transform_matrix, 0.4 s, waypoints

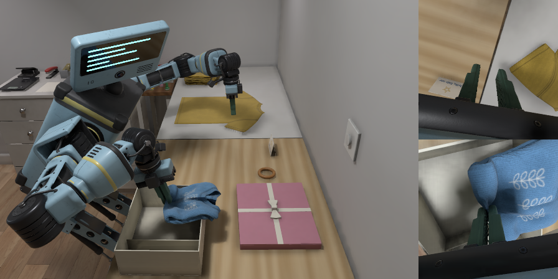R 382 -371 916, 27 0 -96, 96 0 27, 4. L 590 182 940, 7 -10 -99, -1 100 -10, 26. Base. Camera 569 -1177 1581, -6 87 -50, 100 4 -4
right matrix: -0.002 0.963 0.270 0.382 1.000 0.003 -0.005 -0.371 -0.006 0.270 -0.963 0.916; gripper: 0.004
left matrix: -0.998 -0.005 0.067 0.590 -0.012 0.995 -0.099 0.182 -0.067 -0.100 -0.993 0.940; gripper: 0.026
base: 0.000 0.000 0.000

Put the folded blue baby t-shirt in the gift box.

right matrix: 0.083 0.987 0.139 0.335 0.997 -0.083 -0.003 -0.371 0.008 0.139 -0.990 0.885
